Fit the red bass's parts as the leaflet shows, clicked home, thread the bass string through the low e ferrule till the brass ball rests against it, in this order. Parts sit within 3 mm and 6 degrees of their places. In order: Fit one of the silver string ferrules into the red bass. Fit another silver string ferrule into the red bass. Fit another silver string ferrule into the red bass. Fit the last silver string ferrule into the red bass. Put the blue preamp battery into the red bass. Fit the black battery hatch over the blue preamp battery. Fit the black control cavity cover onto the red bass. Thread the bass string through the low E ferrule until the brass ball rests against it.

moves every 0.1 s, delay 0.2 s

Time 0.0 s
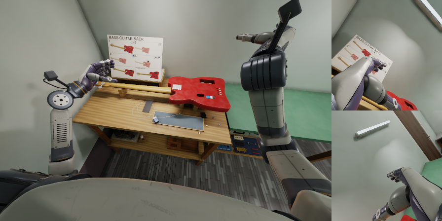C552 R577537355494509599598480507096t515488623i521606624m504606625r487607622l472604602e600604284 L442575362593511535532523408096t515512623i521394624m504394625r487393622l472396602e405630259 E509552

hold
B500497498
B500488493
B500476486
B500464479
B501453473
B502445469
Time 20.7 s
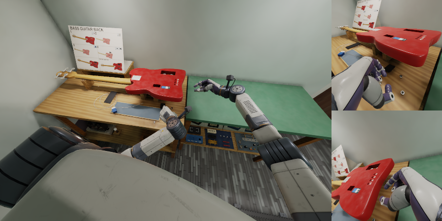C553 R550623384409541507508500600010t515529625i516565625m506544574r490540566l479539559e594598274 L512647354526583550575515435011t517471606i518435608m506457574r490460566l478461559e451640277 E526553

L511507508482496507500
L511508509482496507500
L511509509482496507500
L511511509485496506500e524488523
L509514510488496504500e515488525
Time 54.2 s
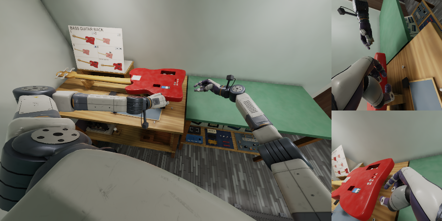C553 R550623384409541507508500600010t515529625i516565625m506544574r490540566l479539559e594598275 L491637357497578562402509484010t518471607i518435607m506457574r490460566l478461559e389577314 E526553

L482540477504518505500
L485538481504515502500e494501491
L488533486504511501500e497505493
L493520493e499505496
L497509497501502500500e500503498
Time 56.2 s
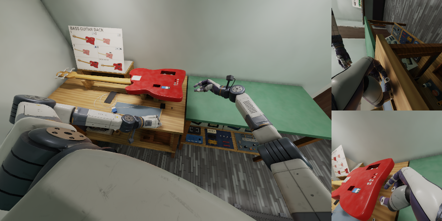C553 R550623384409541507508500600010t515529625i516565625m506544574r490540566l479539559e594598275 L484665348512572568402500518003t518466607i518440608m506457574r490460566l478461559e387582309 E526553

Lt500498500i501505500
Lt500501499i500501499
Lt500500499i500501499m500500498r500500498l501500499
Lm500500497r500500497l501500497
Lt500497499i500502499m500500497
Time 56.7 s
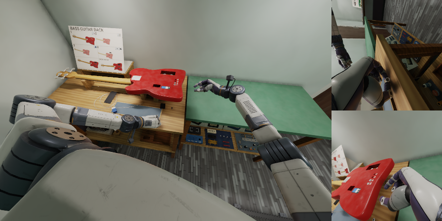C553 R550623384409541507508500600010t515529625i516565625m506544574r490540566l479539559e594598275 L484665348512572568402500518001t517466606i519444608m506457574r490459566l479461559e387582309 E526553

Lm500500497r500500497
Lm500500497l500499498
Lt501498500r500499498
hold
L500496500498499499500i500502499m500500499
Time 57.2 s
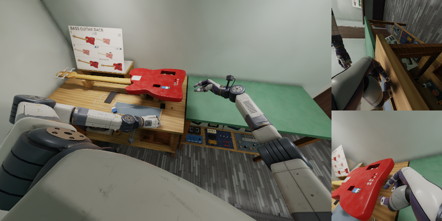C553 R550623384409541507508500600010t515529625i516565625m506544574r490540566l479539559e594598275 L484665348512572568402500518000t517465606i519444607m507456569r490459561l479460555e387582309 E526553

L501489501495497498500
L501485503491495497500
L501486504487493497500
L500492505485492496500
L499496507484491496500
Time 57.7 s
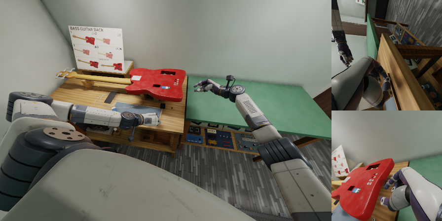C553 R550623384409541507508500600010t515529625i516565625m506544574r490540566l479539559e594598275 L484661349511579561401505512000t518465606i519444607m507456568r490459561l479460555e387578311 E526553

L499498507483491495500
L500498507483491495500
L499499507483491496500
L499499507484491496500
L500499507484491495500
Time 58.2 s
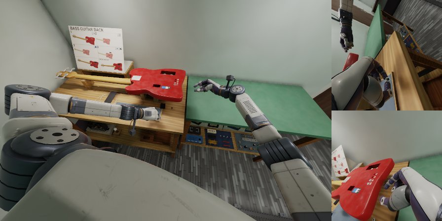C553 R550623384409541507508500600010t515529625i516565625m506544574r490540566l479539559e594598275 L483660351510592538401513494000t518465606i519444607m507456568r490459561l479460555e388574314 E526553

L500500506483491495500
L499500507484492496500
L500500506484492496500
L501500504485493496500e518474523
Re500501500 L503500503488494496500e523470526
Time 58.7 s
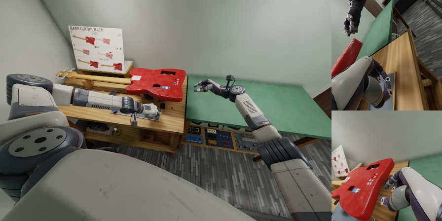C553 R550623384409541507508500600010t515529625i516565625m506544574r490540566l479539559e594598275 L483660353513598512404516475000t518465606i519444607m507456568r490459561l479460555e392567320 E526553

L498499506492494498500
L496499506493495499500
L496500505493496499500
L498500503491496498500
L498501503489495497500e503500502
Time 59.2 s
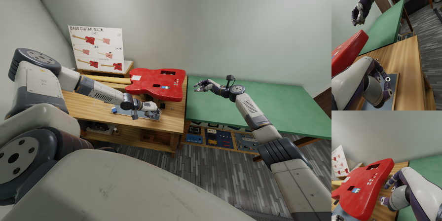C553 R550623384409541507508500600010t515529625i516565625m506544574r490540566l479539559e594598275 L483659355517598499408516464000t518465606i519444607m507456568r490459561l479460555e402555330 E526553

L499500505488494497500e502502502
L499501505486493497500e503504503
L498501506484491497500e505503504
L498501507483491496500e507503506
L498501507483491495500
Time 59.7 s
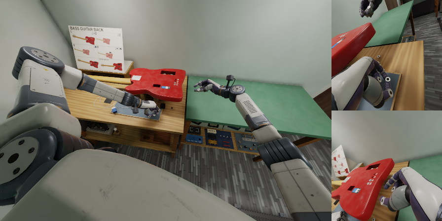C553 R550623384409541507508500600010t515529625i516565625m506544574r490540566l479539559e594598275 L483660357523595480413511452000t518465606i519444607m507456568r490459561l479460555e403556331 E526553

L499501506484491495500
Re500500500 L499502506485491496500e506505504
L499506505487492496500e504510502
L499509503489494497500e501514500
L499508501
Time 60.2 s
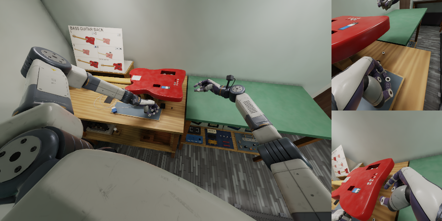C553 R550623384409541507508500600010t515529625i516565625m506544574r490540566l479539559e594598275 L482660359535585460422503437000t518465606i519444607m507456568r490459561l479460555e406558333 E526553

hold
L500500500500499500500
hold
hold
L500503500
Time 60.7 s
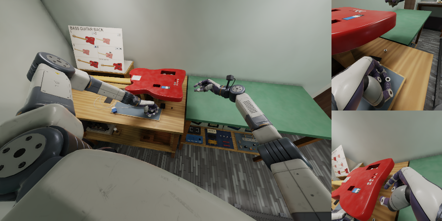C553 R550623384409541507508500600010t515529625i516565625m506544574r490540566l479539559e594598275 L482662359537582457424500435000t518465606i519444607m507456568r490459561l479460555e406561333 E526553

L500506500i500502500
Lt500499500i500501500
Lt500501500i500499500
Lt500504501i500496499
Lt500506501i499495499
